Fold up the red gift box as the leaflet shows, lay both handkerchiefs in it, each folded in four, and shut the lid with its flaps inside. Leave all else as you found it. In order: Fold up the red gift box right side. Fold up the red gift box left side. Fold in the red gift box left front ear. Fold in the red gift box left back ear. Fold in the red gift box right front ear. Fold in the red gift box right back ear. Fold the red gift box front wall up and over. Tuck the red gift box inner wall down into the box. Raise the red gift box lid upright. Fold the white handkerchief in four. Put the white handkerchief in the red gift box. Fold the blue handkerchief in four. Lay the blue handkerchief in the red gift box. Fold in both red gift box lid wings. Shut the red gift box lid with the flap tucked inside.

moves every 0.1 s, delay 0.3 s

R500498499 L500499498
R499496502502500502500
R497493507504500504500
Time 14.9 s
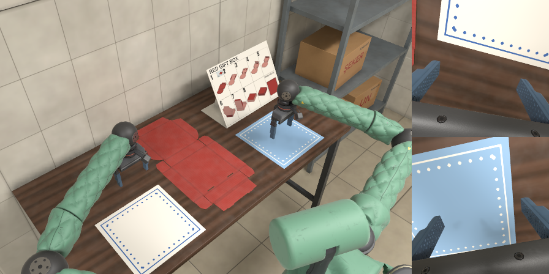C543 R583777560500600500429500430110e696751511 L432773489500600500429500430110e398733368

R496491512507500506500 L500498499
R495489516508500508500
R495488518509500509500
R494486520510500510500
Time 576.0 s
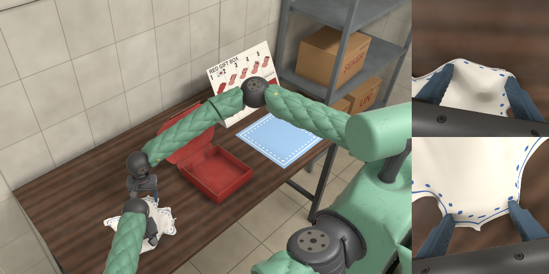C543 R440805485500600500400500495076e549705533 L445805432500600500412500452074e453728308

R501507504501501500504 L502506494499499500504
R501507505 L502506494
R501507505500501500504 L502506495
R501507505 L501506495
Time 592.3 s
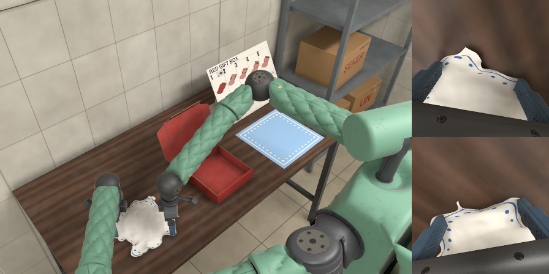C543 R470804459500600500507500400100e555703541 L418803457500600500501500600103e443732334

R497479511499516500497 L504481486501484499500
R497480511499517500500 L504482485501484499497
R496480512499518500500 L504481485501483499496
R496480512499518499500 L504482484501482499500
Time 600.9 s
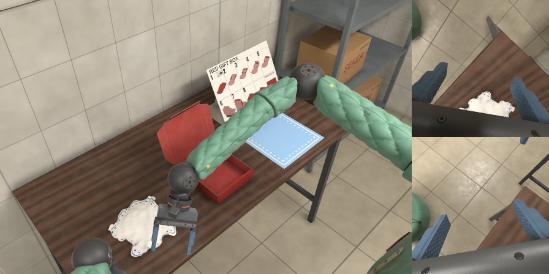C543 R476746392481576437403478502091e585671500 L438751366501599510406498535090e473695239

R496468493467526490500e514534514
R495467501466528489500e516534514
R495472509466528487500e518534514 Le496501505
R495475518467528486500
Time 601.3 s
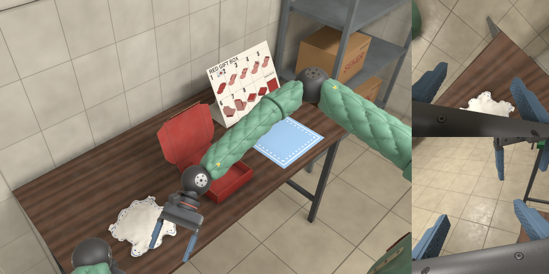C543 R475734385462547420409498542091e591678506 L438751366501599510406498535090e473695239

R495479525466529484500
R498485532467529483500
R501495537468529482500
R504502541468530481500
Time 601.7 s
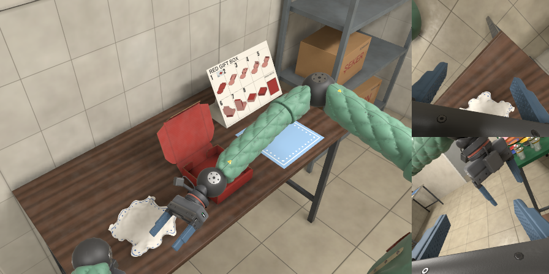C543 R472723390436519426436540566091e600688512 L438751366501599510406498535090e473694239

R508509543469530480500
R513516544471529480500
R519522543473528480500
R524527541475527480500
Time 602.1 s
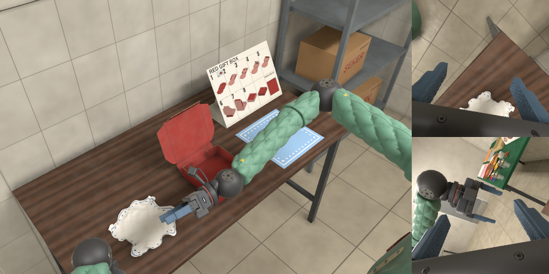C543 R472723406413511452480581555091e610698518 L438751366501599510406498535090e473694239

R530531541476527480500
R534533536479526481500
R539534532481525481500
R543535528483524480500
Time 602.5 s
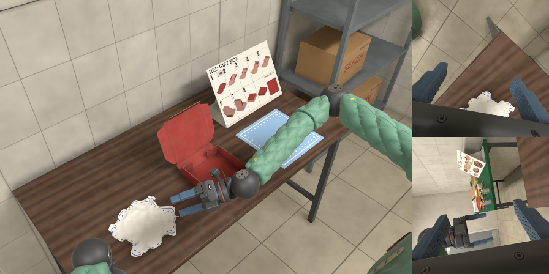C543 R480733424405526482523596519091e620707522 L438751366501599510406498535090e473694239

R545533524485523481500
R546531521487522482500
R547528517490520483500
R545525514492517484500e515511502
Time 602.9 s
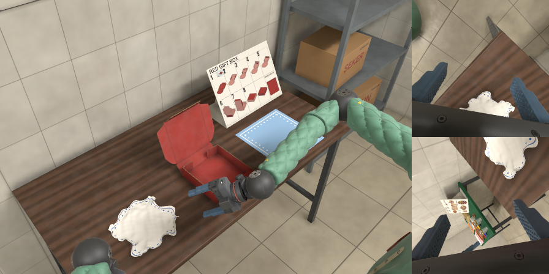C543 R496747437413550504548586481091e630714525 L438751366501599510406498535090e473694239

R543522512493515485500e514512501 Le497505506
R541518510494514486500e513510501
R537515507496512488500
R533512505497511490500
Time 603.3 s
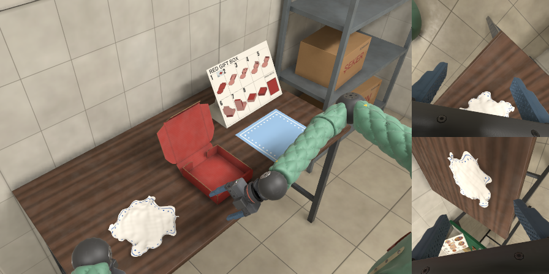C543 R515759444431570517558568455091e638719526 L438751366501599510406498535090e473694239

R528509505498509492500
R523506504498507493500
R518504502498505495500
R512502501499503497500
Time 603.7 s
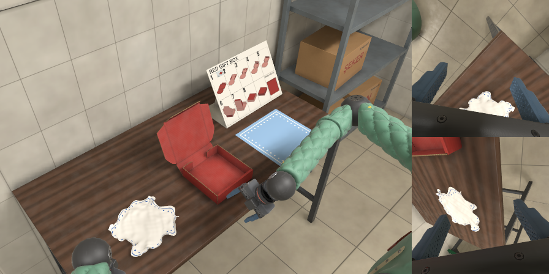C543 R530766447447581523559555441091e644722527 L438751366501599510406498535090e473695239

R506500501500501498500
R502499500
hold
hold
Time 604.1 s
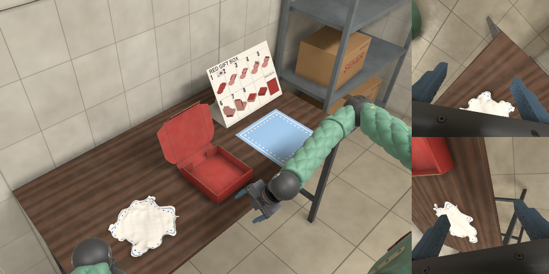C543 R536768448454585524559550436091e646723527 L438751366501599510406498535090e473695239

hold
L498498518499502500500
L495499536498503501503
L493501549498504501500
L493502548497505501505
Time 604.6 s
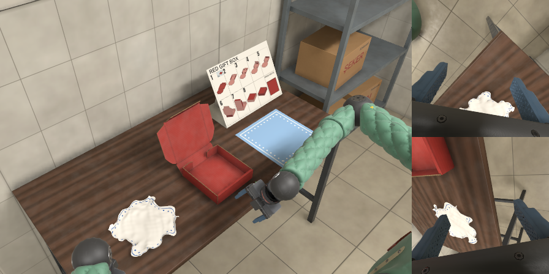C543 R536768448454585524559550436091e646722527 L438751366501599510406498535090e473695239

L494503548497505501500
L495503548498505501500
L496505548498505501500
L497506548497505501505e483507559
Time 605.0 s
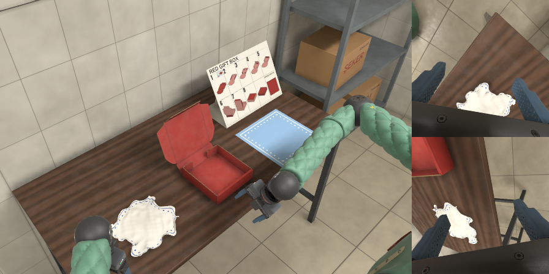C543 R536768448454585524559550436091e646722527 L435752383501600507408498540095e463698256

L498508547497505501500
L498508547498506502500
L499512545499505501500
L500515543499505501500
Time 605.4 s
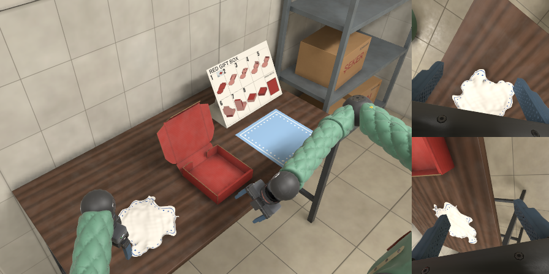C543 R536768448454585524559550437091e646722527 L433755403501600503411500547100e456702277

L502520541500505501500
L503525539500505501500
L503530536500504500500
L503532536500504500500e502515545
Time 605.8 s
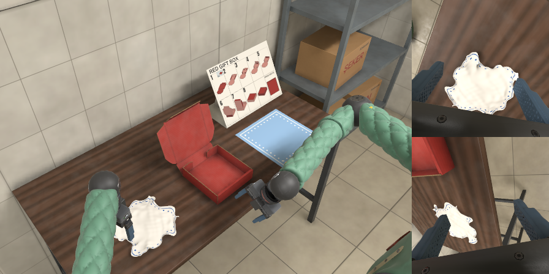C543 R536768448454585524559550436091e646723527 L431760422500600500415500553100e452705297

L504532532501504501500
L505530528501504501500
L504520516
L502505506
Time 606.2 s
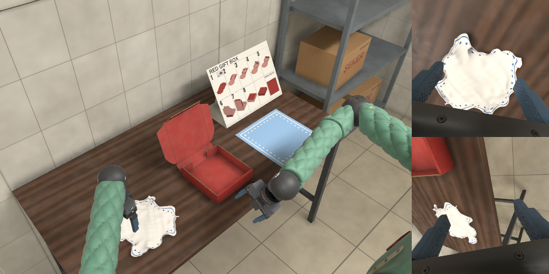C543 R536768448454585524559550437091e646723527 L432773438501600499419501559100e452711313

hold
hold
hold
hold
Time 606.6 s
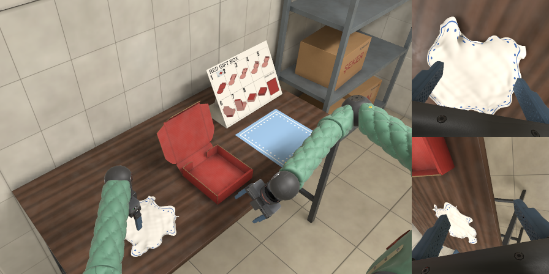C543 R536768448454585524559550437091e645722527 L433782446500600500421500562100e453714320

L502512501
L503525502
L504534502
L503533502e504515514
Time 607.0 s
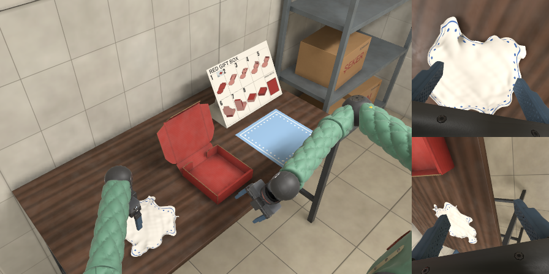C543 R536768448454585524559550437091e646722527 L433782446500600500421500561100e453714320

L502534501
L501529501
L502522500
L502514499
